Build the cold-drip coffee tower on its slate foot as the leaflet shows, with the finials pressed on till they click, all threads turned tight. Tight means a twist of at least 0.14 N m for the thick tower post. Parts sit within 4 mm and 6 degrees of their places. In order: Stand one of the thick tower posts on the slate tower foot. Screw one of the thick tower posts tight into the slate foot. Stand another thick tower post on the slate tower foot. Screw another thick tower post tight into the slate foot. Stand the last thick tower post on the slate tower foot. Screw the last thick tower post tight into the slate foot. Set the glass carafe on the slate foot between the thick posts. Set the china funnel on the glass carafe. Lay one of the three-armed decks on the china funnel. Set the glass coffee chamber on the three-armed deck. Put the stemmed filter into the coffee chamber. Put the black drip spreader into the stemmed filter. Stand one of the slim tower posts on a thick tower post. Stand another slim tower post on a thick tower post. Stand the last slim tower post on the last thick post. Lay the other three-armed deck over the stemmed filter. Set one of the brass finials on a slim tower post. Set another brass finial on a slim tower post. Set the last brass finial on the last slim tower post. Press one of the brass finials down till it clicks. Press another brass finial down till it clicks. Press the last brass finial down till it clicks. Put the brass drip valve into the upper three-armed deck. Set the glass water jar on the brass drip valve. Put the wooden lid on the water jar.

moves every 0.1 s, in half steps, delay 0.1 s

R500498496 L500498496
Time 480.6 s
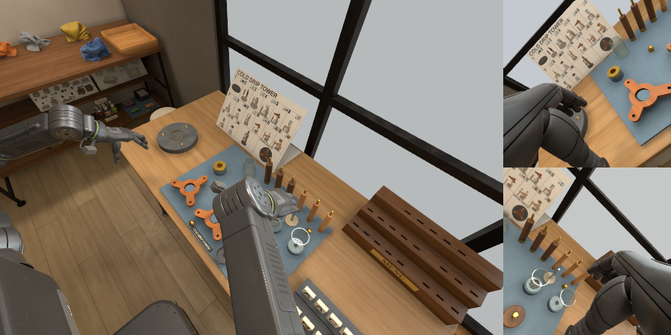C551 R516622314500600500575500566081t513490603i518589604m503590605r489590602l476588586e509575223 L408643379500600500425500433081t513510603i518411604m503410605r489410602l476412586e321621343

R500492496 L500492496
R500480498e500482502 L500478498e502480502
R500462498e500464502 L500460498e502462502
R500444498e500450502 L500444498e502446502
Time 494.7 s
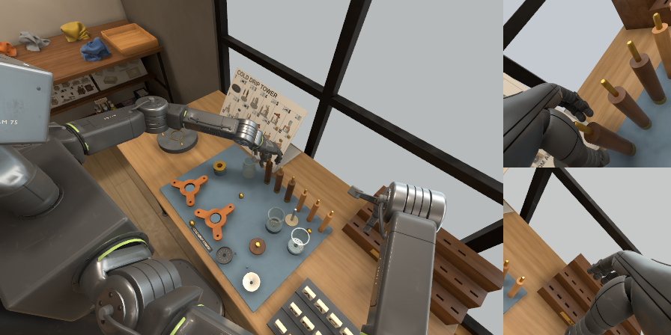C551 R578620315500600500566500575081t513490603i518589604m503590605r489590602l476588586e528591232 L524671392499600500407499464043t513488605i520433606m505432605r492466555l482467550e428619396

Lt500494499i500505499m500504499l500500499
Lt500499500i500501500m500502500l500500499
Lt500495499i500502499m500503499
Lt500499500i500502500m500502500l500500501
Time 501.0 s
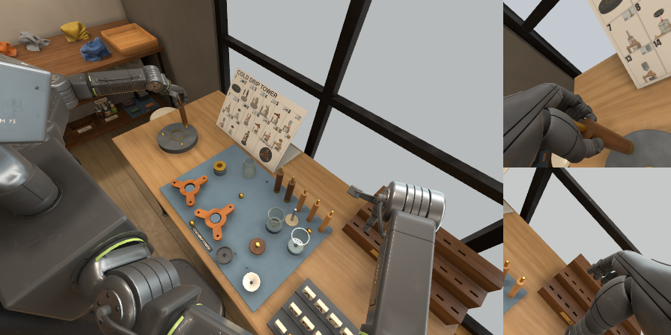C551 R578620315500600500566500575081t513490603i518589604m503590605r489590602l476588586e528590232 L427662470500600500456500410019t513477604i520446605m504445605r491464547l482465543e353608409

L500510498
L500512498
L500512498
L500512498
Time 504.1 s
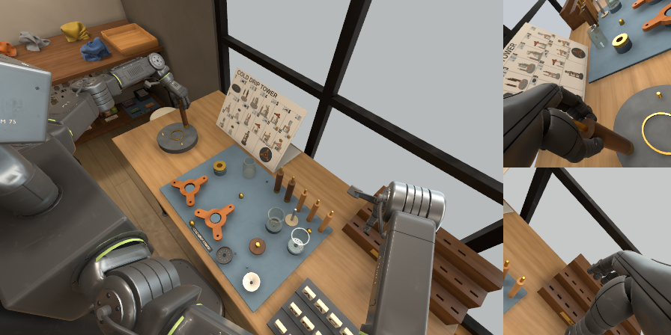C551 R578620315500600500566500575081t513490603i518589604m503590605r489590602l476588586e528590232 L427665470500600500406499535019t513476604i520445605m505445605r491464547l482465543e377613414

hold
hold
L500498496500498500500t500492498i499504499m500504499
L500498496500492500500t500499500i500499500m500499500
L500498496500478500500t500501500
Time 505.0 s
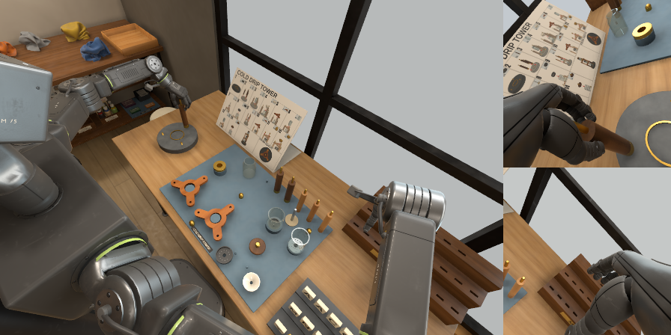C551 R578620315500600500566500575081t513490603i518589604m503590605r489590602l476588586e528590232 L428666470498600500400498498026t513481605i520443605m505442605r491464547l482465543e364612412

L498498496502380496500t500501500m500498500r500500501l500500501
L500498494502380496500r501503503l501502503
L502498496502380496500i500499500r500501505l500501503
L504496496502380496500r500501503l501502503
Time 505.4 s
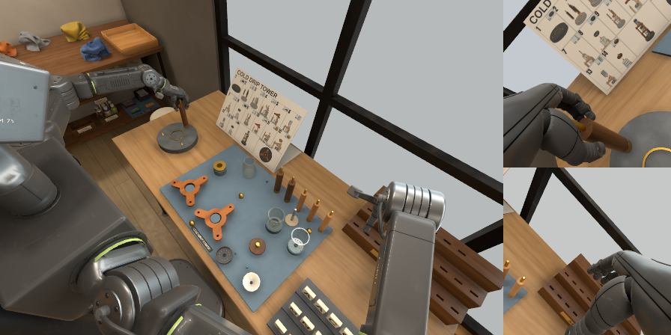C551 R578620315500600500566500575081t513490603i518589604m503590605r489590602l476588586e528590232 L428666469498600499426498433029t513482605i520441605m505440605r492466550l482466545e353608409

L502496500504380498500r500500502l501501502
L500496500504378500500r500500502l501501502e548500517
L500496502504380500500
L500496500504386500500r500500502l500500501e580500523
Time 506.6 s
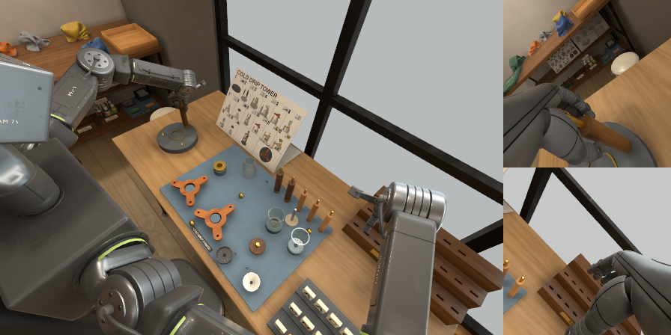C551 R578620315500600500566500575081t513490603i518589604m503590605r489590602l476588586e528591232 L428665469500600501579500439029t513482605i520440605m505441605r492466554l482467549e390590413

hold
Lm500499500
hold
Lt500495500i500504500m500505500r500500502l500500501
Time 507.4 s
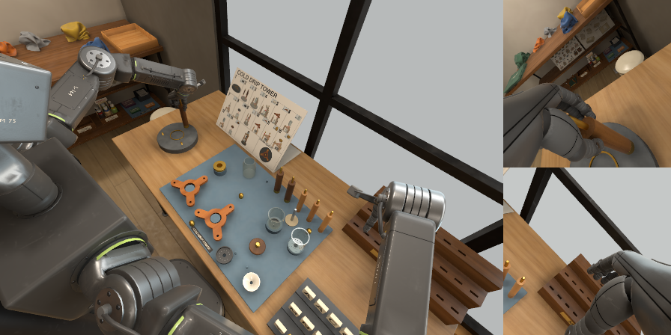C551 R578620315500600500566500575081t513490603i518589604m503590605r489590602l476588586e528591232 L428665469499600500578501438022t513476605i520440605m505442606r492466555l482467550e391590413

L498498498500534500500t501484494i499510497m499509496l501500498
L498498498500558500500t502483494i499510497m499510496r500500497
L498500496498586498500t501483494i499511497m500511496l501500498e414498501
L498500496498608498500r500500498l501500498e384524500
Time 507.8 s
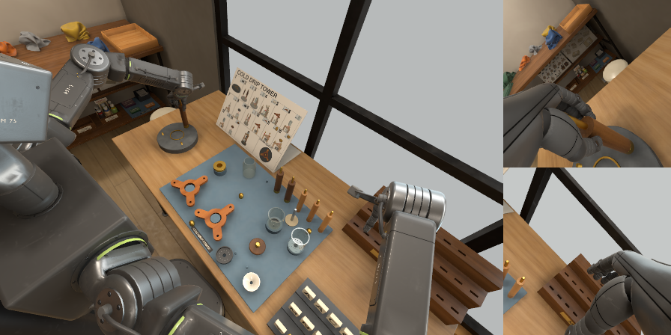C551 R578620315500600500566500575081t513490603i518589604m503590605r489590602l476588586e528591232 L428665469499600500556501417018t513474604i520443605m505443605r492466553l483467548e382588414

L498498496498620498500r500500498e372544494
L498498498500624498500r500500498l500500498
L498498498500624498500
L500498498500622498500r500500498l500500498
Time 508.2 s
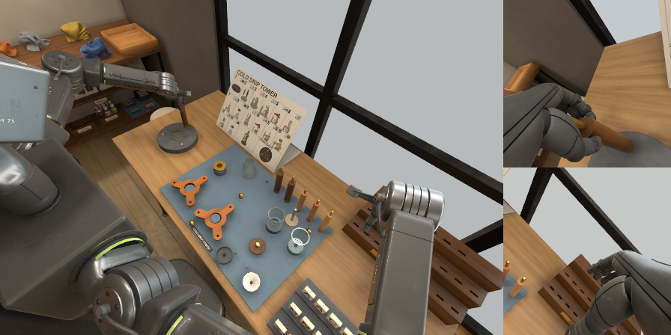C551 R578619315500600500566500575081t513490603i518589604m503590605r489590602l476588586e528591233 L427665469499600499486499401018t513474604i520443605m505443605r492467551l482467545e362594412

L500498496500618498500e448526487
L500498496500614498500
L498498498500610498500t503483494r500499498l500499499
L498498498500608498500
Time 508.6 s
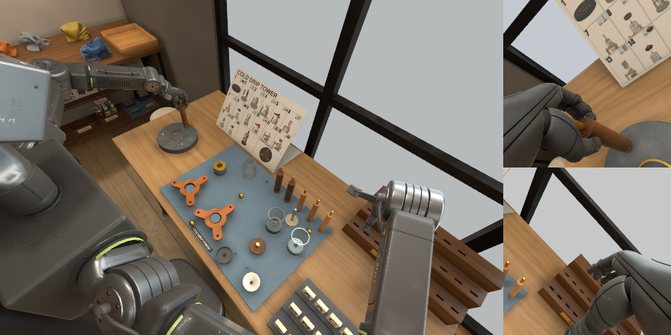C551 R578619315500600500566500575081t513490603i518589604m503590605r489590602l476588586e528591232 L427666470498600499420498440018t512474604i520443605m505443605r492466548l482467544e355598410

L500498498500612498500
L502498498500618496500
L502498498500614496500
L502498496498602496500t503482494r499499499l500499499
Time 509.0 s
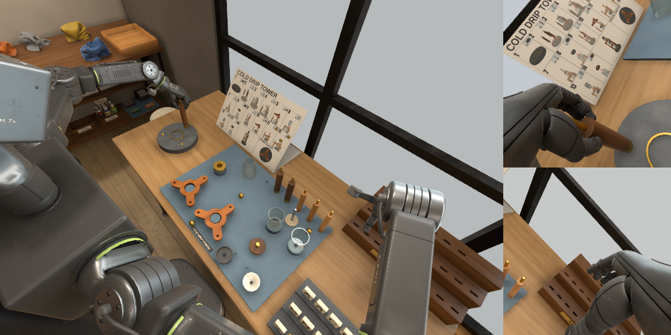C551 R578619315500600500566500575081t513490603i518589604m503590605r489590602l476588586e528591232 L427666470499600500400499495018t512475604i520444605m505444605r492466548l482466543e363605412

L502498494500568498500
L502498494500536500500
hold
hold
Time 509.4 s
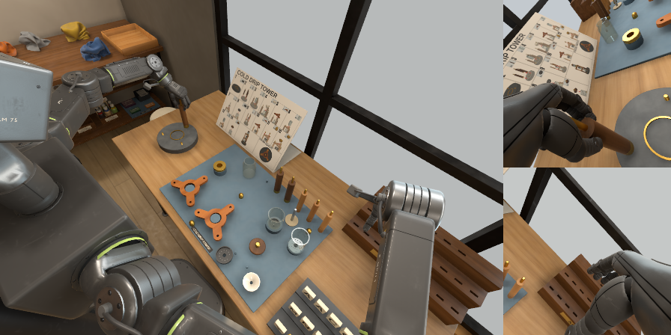C551 R578620315500600500566500575081t513490603i518589604m503590605r489590602l476588586e528591232 L427666470500600500403500525018t512476604i520445605m505445605r491465547l482465542e372608414

hold
L500498496500500500500
hold
hold
hold
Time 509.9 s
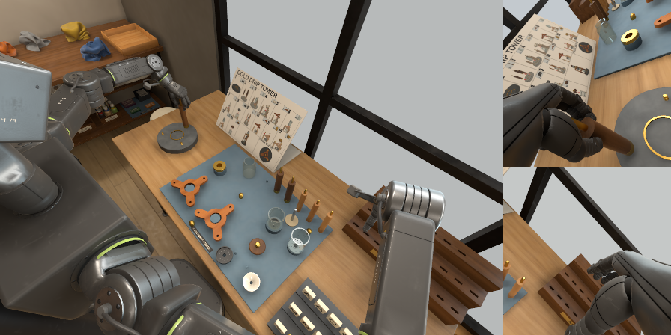C551 R578619315500600500566500575081t513490603i518589604m503590605r489590602l476588586e528591232 L427666470501600500403501525018t512476604i520444605m505445605r491465547l482465542e373608414

L500498494500496502500t503482494i499507498m500507497r500499500
L502498494500490502500t501492498i499503499m500503499
L502498494500476502500t500501500i500499500m500499500r500501500
L500498494502456502500r500501500
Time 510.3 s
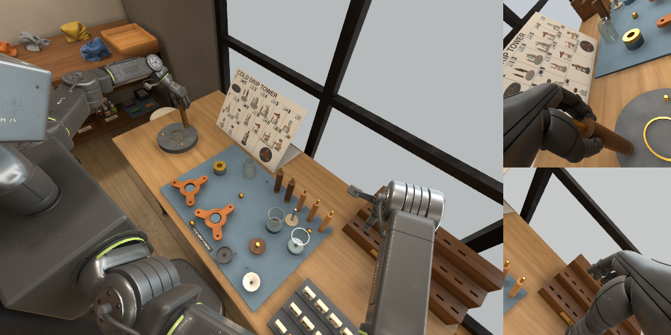C551 R578620315500600500566500575081t513490603i518589604m503590605r489590602l476588586e528591232 L428666470500600499401500517022t511478604i520444605m505444605r491465547l482465542e371608414

L498498496502422502500t501501500i500498500m500498500
L498498496502394502500t501501500i500497500m500498500
L498498496502382500500i500497500m500497500e430460483
L500498494502382496500
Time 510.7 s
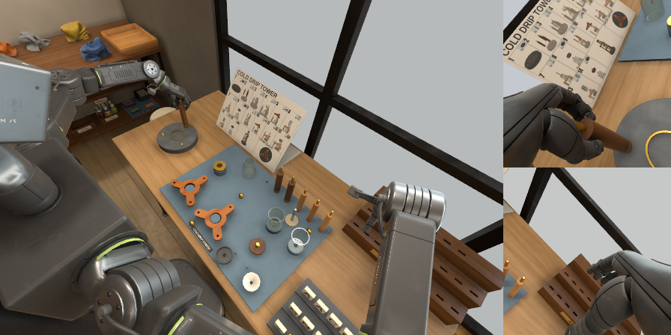C551 R578619315500600500566500575081t513490603i518589604m503590605r489590602l476588586e528591232 L427666470497600499406497466025t512479604i520441605m505441605r491465547l482465542e357604411

L502498494502388496500i500501500
L504498494504390496500
L504496498504388498500m500501500
L502494500506380498500
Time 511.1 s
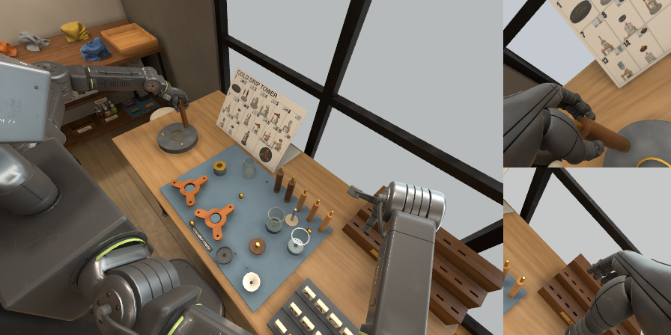C551 R578620315500600500566500575081t513490603i518589604m503590605r489590602l476588586e528590232 L428666469499600498448498415026t512479604i520442605m505439605r491465547l482465542e355599410

L500496502504372500500
L500496500504366500500m500502499e590496523
L500498500502364502500m500502499e612484520
L500498498502366504500e636468516
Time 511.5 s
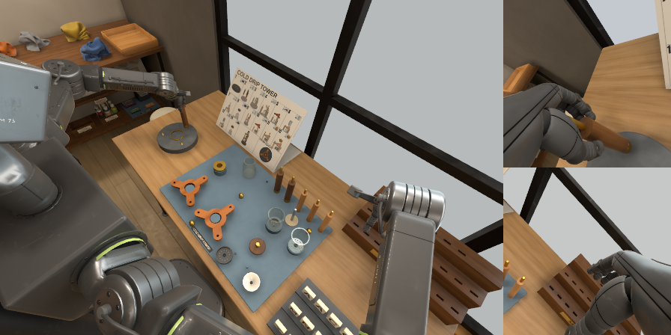C551 R578620315500600500566500575081t513490603i518589604m503590605r489590602l476588586e528591232 L428666469501600499533498406026t512479604i520441605m505440605r491465547l482465542e368598413

L500498498502374504500e642456504
L500494500502402504500e628458496
L498492502502432504500e596472491
L498490502502464502500i500502500e556486493
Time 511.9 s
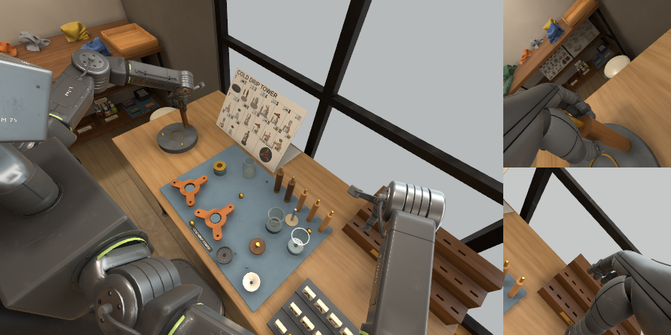C551 R578620315500600500566500575081t513490603i518589604m503590605r489590602l476588586e528591232 L428666470500600499576499435026t512479604i520441605m505441604r491465547l482465542e388591414

Le528494496
hold
Lm500500501
hold
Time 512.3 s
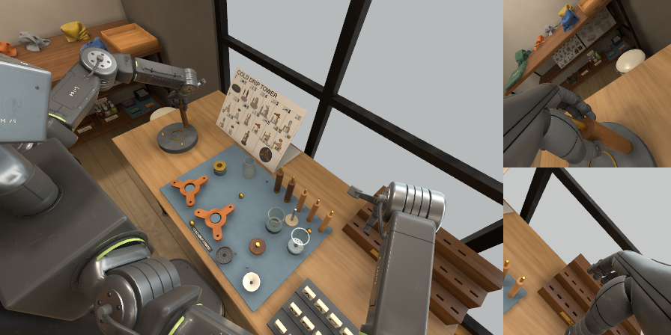C551 R578620315500600500566500575081t513490603i518589604m503590605r489590602l476588586e528591232 L428665470500600500580500441025t512479604i520442605m505441605r491465547l482465542e391590413

hold
hold
L496500500i499501499m500500499
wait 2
L496498498
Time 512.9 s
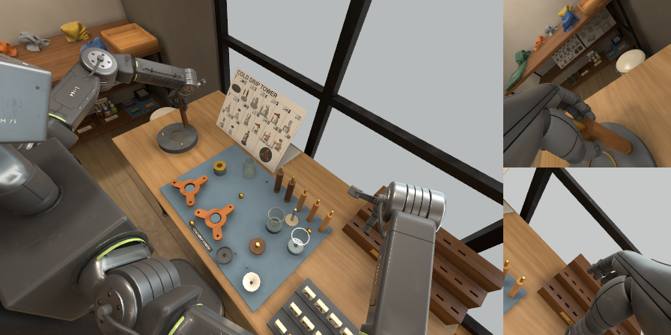C551 R578620315500600500566500575081t513490603i518589604m503590605r489590602l476588586e528591232 L428665470500600500580500441025t512479604i520443604m505441604r491465547l482465542e391591413

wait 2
L498498498500502500500t500499500i500498501m500499501r500500504l500501503
Lt500496500i500502501m500503501r500501509l501502508
L498500498500506500500m500504501
L498500498500512500500i500504500m500505500r500500505
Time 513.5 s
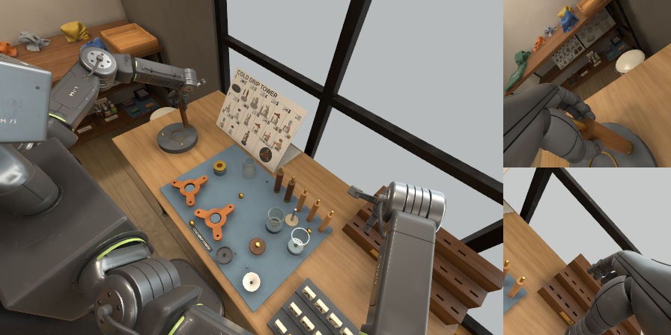C551 R578620315500600500566500575081t513490603i518589604m503590605r489590602l476588586e528591232 L428665470500600500580500439022t512477605i520443605m505442605r492467554l482467549e391590413

L498500498500528500500t501496499i500501500m500501499l500500501
L498498500500548500500t501488497i500505499m500504498r500500498l500500498
L496500498500576500500t502481494i499508498m499508497
L496500498500602500500t501480493i499510497m499509497r500500497e396512501
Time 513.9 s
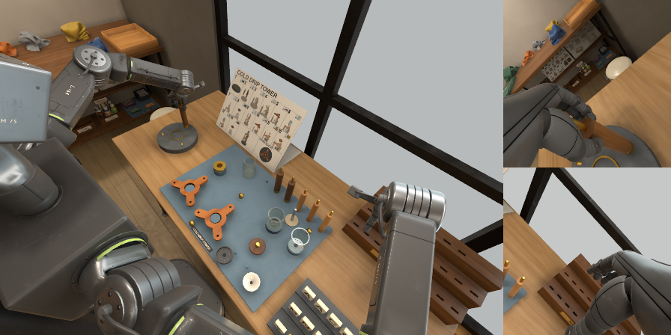C551 R578620315500600500566500575081t513490603i518589604m503590605r489590602l476588586e528591232 L428665470499600500555501417019t513475604i520444605m505444605r492466554l482467548e385588414

L496500498498618498500t501479493i499510497m500510497l501500498e372544498
L496498500500622498500t501480493r500500498
L494498500500624498500t501481493i498511497m500510496r500500498l501500498
L496498500500624498500t501481493i498510497r500500498l500500498
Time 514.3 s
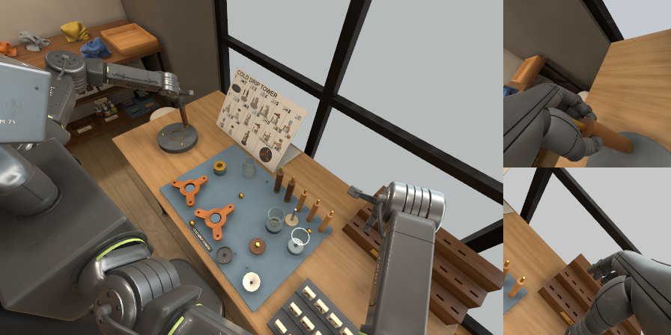C551 R578619315500600500566500575081t513490603i518589604m503590605r489590602l476588586e528591232 L428666470499600499494499400018t513475604i520444605m505444605r492466552l483467547e364594412

L496500500500620498500t500483494i498509497m500508497r500500498
L496500500500614498500r500500498l500500498
L496498502500608498500t500484495i499509498r500500498
L496498502500604498500t501483494m500509497r500499498l500499499
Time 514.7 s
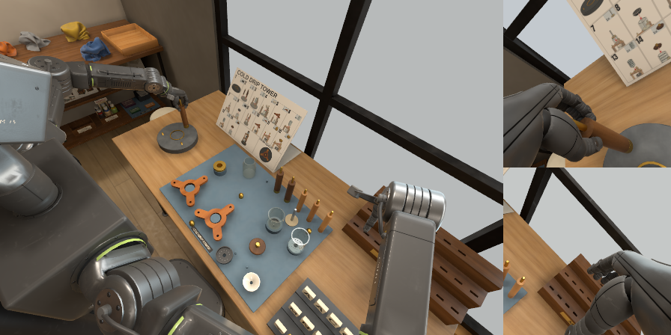C551 R578620315500600500566500575081t513490603i518589604m503590605r489590602l476588586e528591232 L427666470498600499431498427019t513475604i520444605m505444605r492467549l482467544e356597410

L496498502500606498500
L498498502500614496500
L498498502498616496500t500484495m500508497r500499499l500499499
L500500500498610496500t499485495
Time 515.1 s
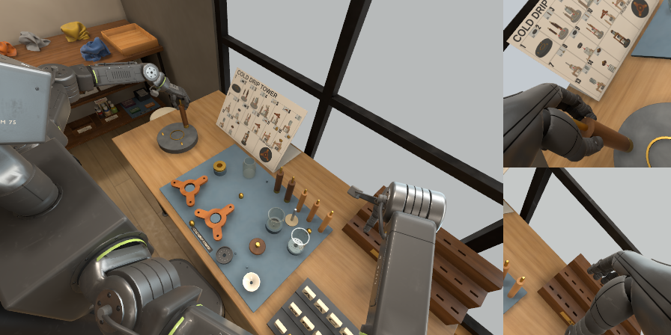C551 R578620315500600500566500575081t513490603i518589604m503590605r489590602l476588586e528591232 L427666470498600500400498493019t514475604i520444606m506444605r492465548l482466543e361604412

L500500500498588496500i498509497
L500498498500554496500t498486496m499507498r500499499l500499499
hold
Lt498485495
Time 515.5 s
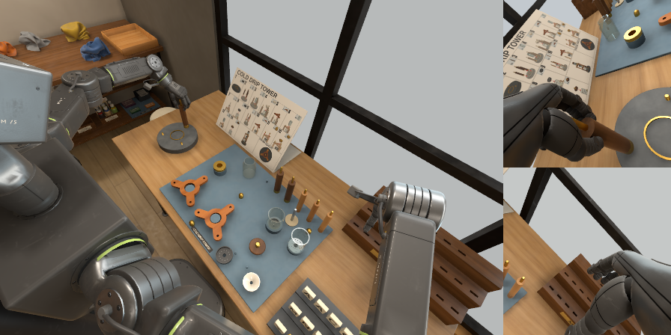C551 R578620315500600500566500575081t513490603i518589604m503590605r489590602l476588586e528591232 L427666470500600501403500524019t514476604i520444605m505444605r492464547l482465543e372608414

hold
hold
L498498500498496500500t499491498i500505499m500504499
L500498498498490500500t500499500i500501500m500501500
L500498498500476500500t500501500i500499500m500499500
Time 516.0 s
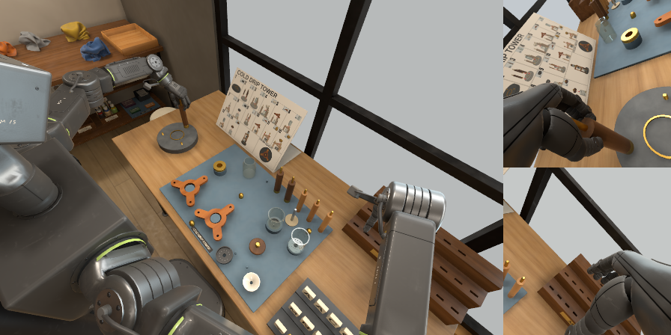C551 R578620315500600500566500575081t513490603i518589604m503590605r489590602l476588586e528591232 L427666470500600500403500524019t513476605i520444605m505444605r492464547l482465542e372608414

L498500498500456500500t500501500i499498500m500498500
L496500500500424500500t500501500i500498500m500498500e426476487
L496500498500396500500t500502500i500497500m500497500
L498498496502384498500t500503500i500497500
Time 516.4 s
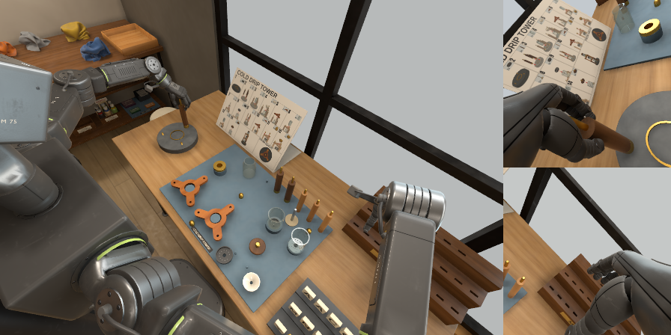C551 R578620315500600500566500575081t513490603i518589604m503590605r489590602l476588586e528591232 L427666471498600500400498493024t513478605i520441605m505442605r492464547l482465542e361604412

L500496494502386498500
L502496492502390496500
L504498494502392496500t500501500i500501500r500500503l500501503e494492500
L504498498502388498500t500501500r500501503l500501502
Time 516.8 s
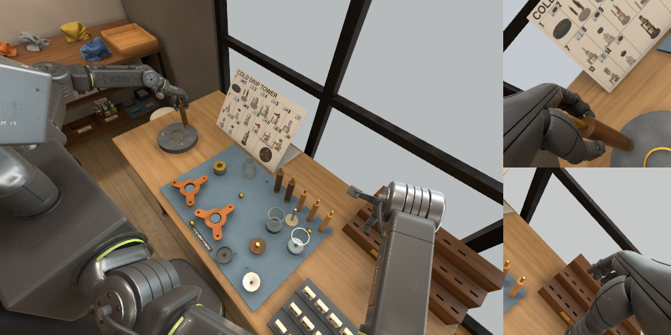C551 R578620315500600500566500575081t513490603i518589604m503590605r489590602l476588586e528591233 L427666469498600499433498426029t513481605i520439605m505440605r492464547l482465543e355598410

L500496502504378498500r500502506l501502505
L500496502504370500500l500501502
L500496502504366500500r500501504e590494523
L502500500502364502500m501500500l500500501e616484522
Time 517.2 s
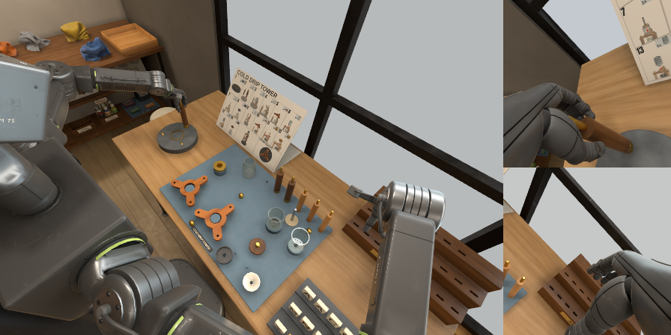C551 R578620315500600500566500575081t513490603i518589604m503590605r489590602l476588586e528590232 L427666470500600499492499400029t513481605i520440605m505440605r492466553l482467547e363599412

L500498500502364502500r500500502e634466516
L498500498500372504500e646458506
L498494498502398504500l500500501e630456496
L498492496502428504500l500500501e600466491
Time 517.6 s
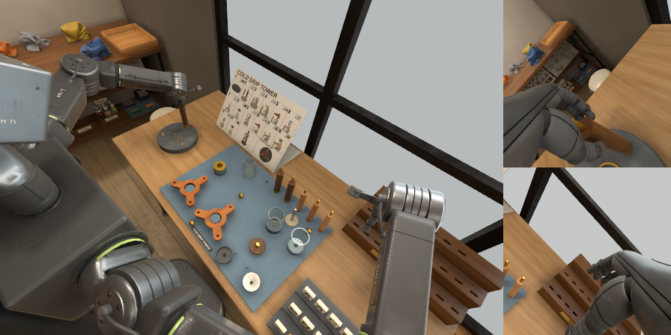C551 R578620315500600500566500575081t513490603i518589604m503590605r489590602l476588586e528591232 L428667470501600499564499423029t513481605i520440605m506440605r492466555l482467548e385593414

L498492496500460502500l500501502e560484493
hold
hold
hold
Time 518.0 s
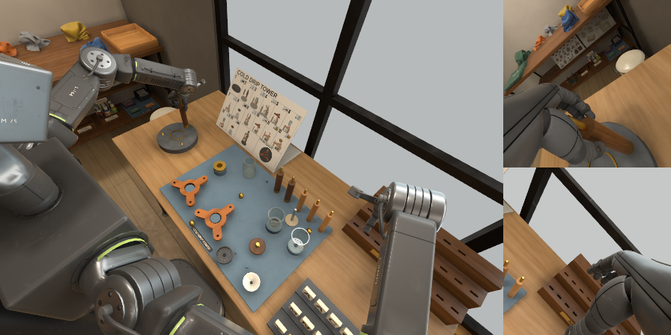C551 R578620315500600500566500575081t513490603i518589604m503590605r489590602l476588586e528590232 L428665470500600500581500441029t513481605i520440605m506440605r492466555l482468550e391590413

hold
Lt500496500i500504500m500504500
L498498498500502500500t500494500i500505500m500505500
L498498498500506500500i500505500m500506500
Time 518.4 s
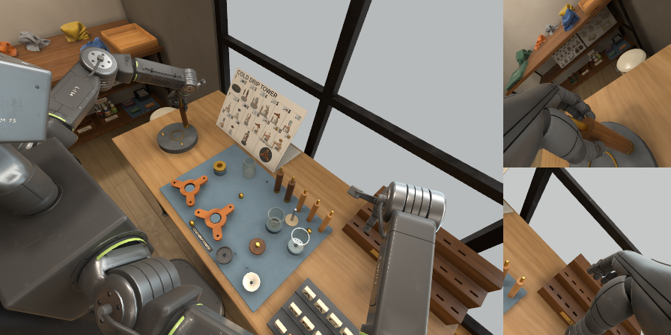C551 R578620315500600500566500575081t513490603i518589604m503590605r489590602l476588586e528590232 L428666470500600500581500441023t513478605i520442606m506442606r492466555l482468550e391590413

L498498498500514500500t500497499i500501499m500501499
L498500498500528500500t500491497i499505498m499504498r500500499l501499499
L498498500500548500500t501484494i499508497m499507496r500500497l501499498
L498500498500576500500t501482494i499509498m499508497
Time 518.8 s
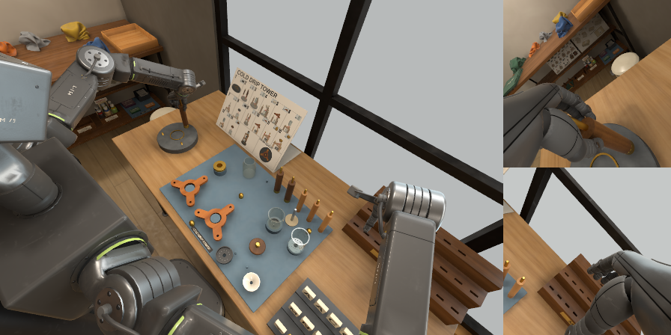C551 R578620315500600500566500575081t513490603i518589604m503590605r489590602l476588586e528590232 L428666470499600500571500429020t513476604i520443605m505444605r492466554l482467549e388589414

L498500498500602498500i499509498m500508497l500500498e398510501
L498500496500616498500t501482494i499510498m500509497r500500498l500500498e374540498
L496498498500622498500i499511497r500500498
L496498500500624498500r500500498l500500498
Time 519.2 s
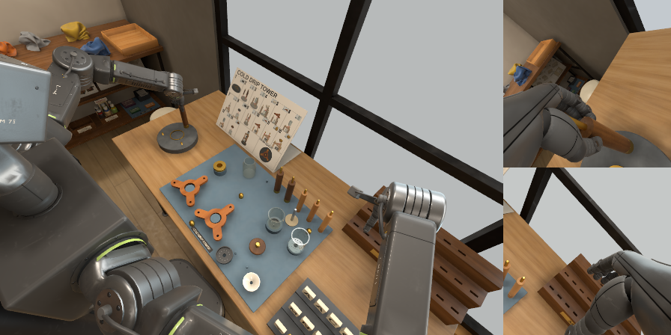C551 R578619315500600500566500575081t513490603i518589604m503590605r489590602l476588586e528591232 L428666470499600500514500401018t513475604i520443605m505444605r492466551l482467546e369593413

L498498500500624498500r500500498e412534481
L498498498500622498500
L496498498500618498500r500499498l500499498
L496498500500614498500
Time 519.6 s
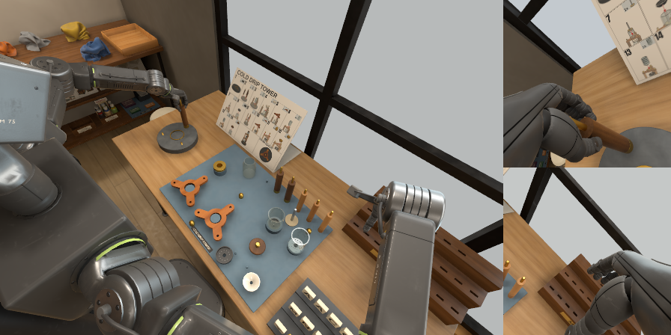C551 R578620315500600500566500575081t513490603i518589604m503590605r489590602l476588586e528591233 L427666470498600499444498417018t512475604i520444605m505444605r492466549l482467545e356597410

L496498500500610498500
L498498500500610498500
L498498500500616496500r499499499l500499499
L500498500498616496500
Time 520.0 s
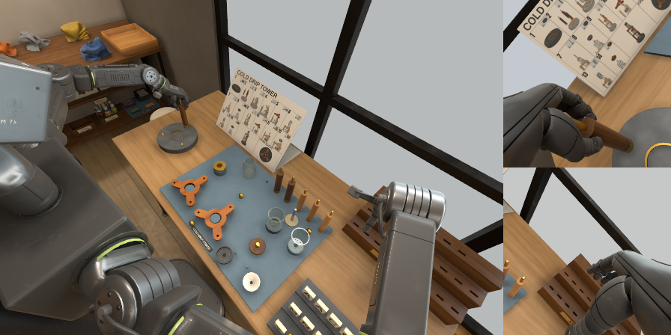C551 R578620315500600500566500575081t513490603i518589604m503590605r489590602l476588586e528591232 L427666470497600500404498471018t513475604i520444605m505444605r492465548l482466543e358603411

L500498500498608496500
L500498498498582496500
L500498496498548498500
hold
